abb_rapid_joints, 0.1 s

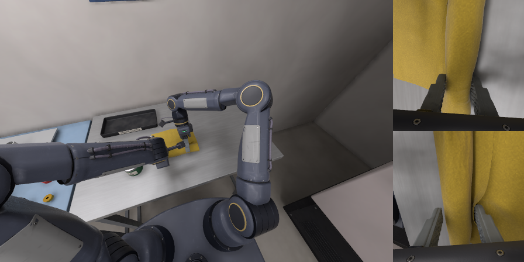R joints 2 47 32 86 -25 91 -48, 401 -80 27, -49 -1 -87, 87 1 -49, 44. L joints -40 24 -1 125 -60 37 -3, 391 37 26, 45 0 -89, -89 -1 -45, 33. Torso joints 430. Base. Camera 46 -23 579, 61 -19 -77, -29 -96 0
T_ROB_R: MoveAbsJ [1.5,47.0,31.7,85.6,-24.6,90.7,-48.3], vmax, fine, tool0;
T_ROB_R: g_MoveTo 43.6;
T_ROB_L: MoveAbsJ [-40.5,23.9,-0.7,125.2,-60.2,37.1,-3.1], vmax, fine, tool0;
T_ROB_L: g_MoveTo 33.5;
Set_torso [429.6];
Set_base [0.0,0.0,0.0];

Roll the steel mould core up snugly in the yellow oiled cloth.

T_ROB_R: MoveAbsJ [1.8,46.7,31.8,86.0,-24.6,89.9,-48.2], vmax, fine, tool0;
T_ROB_R: g_MoveTo 52.6;
T_ROB_L: MoveAbsJ [-39.5,24.3,-0.1,124.4,-58.6,37.6,-5.3], vmax, fine, tool0;
T_ROB_L: g_MoveTo 24.3;
Set_base [0.2,0.0,0.0];
